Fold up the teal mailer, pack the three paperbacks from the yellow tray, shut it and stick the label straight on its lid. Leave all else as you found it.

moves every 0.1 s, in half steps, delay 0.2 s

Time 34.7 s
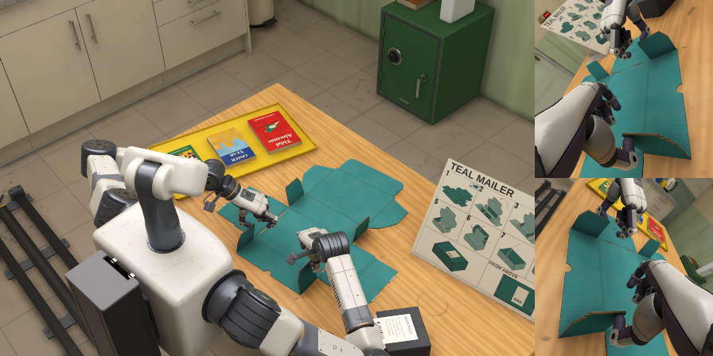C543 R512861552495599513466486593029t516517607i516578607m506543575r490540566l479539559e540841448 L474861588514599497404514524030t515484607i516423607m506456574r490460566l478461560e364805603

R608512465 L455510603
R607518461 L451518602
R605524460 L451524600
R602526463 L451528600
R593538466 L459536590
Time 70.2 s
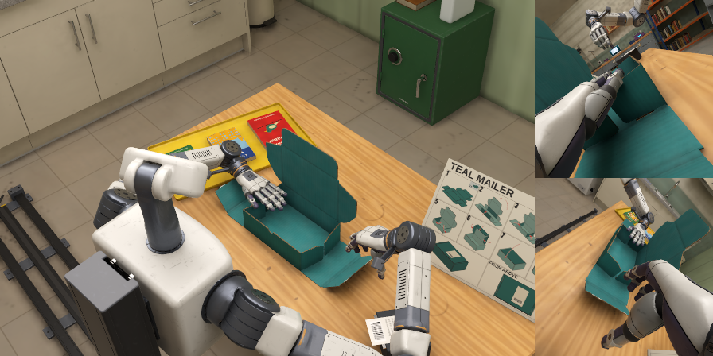C543 R544841528491599511435486574094t515489623i521604625m504594626r486582623l475571609e551823433 L474879612528584453444554563031t554396574i527355595m504346602r483355597l459372579e395823603

Rl501508495 Lt503503503l500500498
Rm500501500 Lt504504504l500502500
Ll500502502
R498504506501500503500 Ll501502503
R496512511506500506500 Lt502503504l501502504
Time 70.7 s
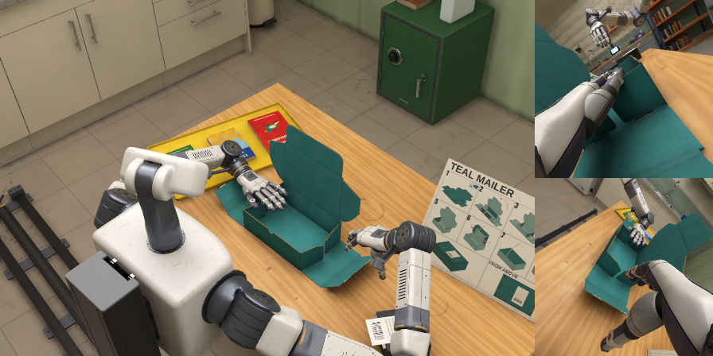C543 R544841528491599511435485574096t515488623i521606624m504607625r487607622l473601604e551823433 L474879612527584452443554562031t556396573i527355595m504346602r483355597l458374577e395823603

R494524519512500510500 Lt501503504l501502504
R490532526518500516500 Lt499503505l501502504
R486540531521500519500 Lt498502505l501502504
R487548536524500522500 Ll501502504
R485554539528500524500 Lt499502504l501502504
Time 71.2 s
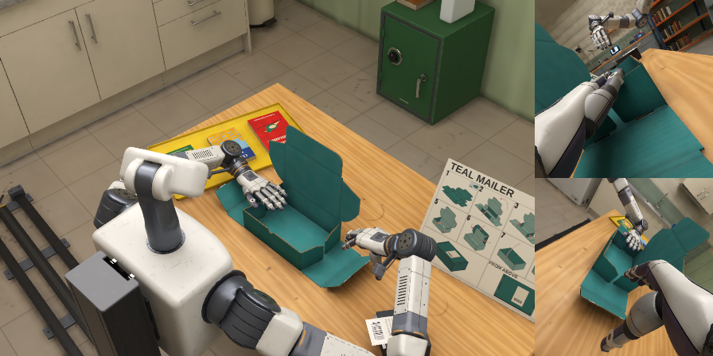C543 R542845532482596520436473572096t515488623i521606624m504607625r487607622l473601604e549827433 L474879612527584452444554562031t555396574i527355595m504346602r483355597l460375580e395823603

R485560539528500524500 Lt496502504
R487572534521500519500 Lt495501504l500502503
R491590522512500510500 L496520499
R490586518 Lt498502504l499502503
R479554527 Lt496501504l499503504
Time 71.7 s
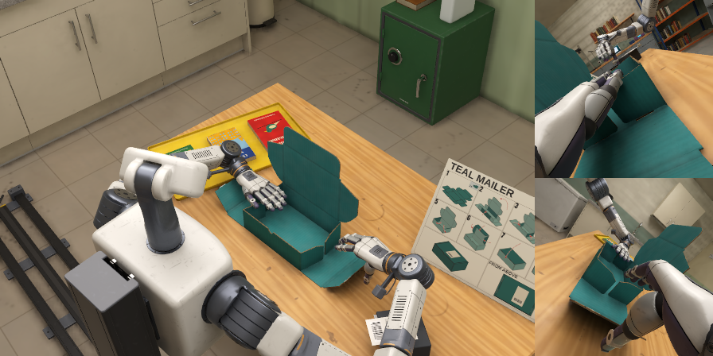C543 R538860541465585539444448564096t515488623i521606624m504607625r487607622l473601604e540840435 L474879612527584453444554563030t552396575i527355595m504346602r483355597l461376584e395823603

R468520540497500497500e497506522
R463506545492500493500
R465508545483500486500
R463512545477500480500
R465512543477502480500 Lt498501503
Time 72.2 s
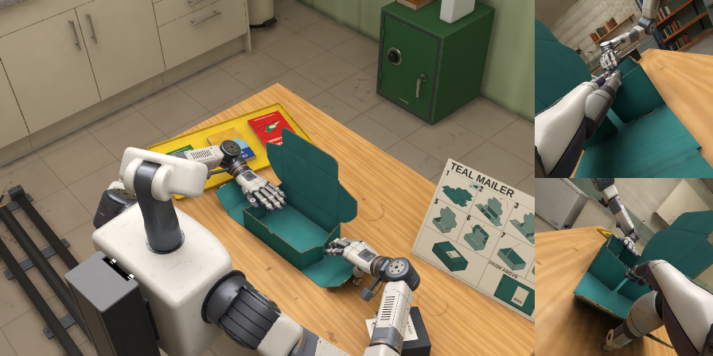C543 R530870549469588535441453566096t515488623i521606624m504607625r487607622l473601604e537845443 L474879612528584453445554563030t551395575i527355595m504346602r483355597l460378586e394823603

R472510535 Ll500501501
R479500527495500496500
R488484519 Lt499502503
R491470514i500503499 Lt500502503
R489464515t501500500 Ll500500501
